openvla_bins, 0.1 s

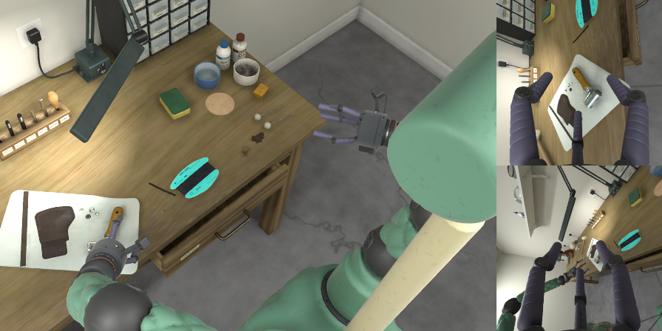R 174 -110 1298, -95 -23 23, 29 -26 92, 61. L -318 177 1353, 1 -30 95, 79 58 18, 90. Camera 1525, 9 -56 -83

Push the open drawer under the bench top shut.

123 137 144 121 131 133 53 128 128 128 128 128 128 224
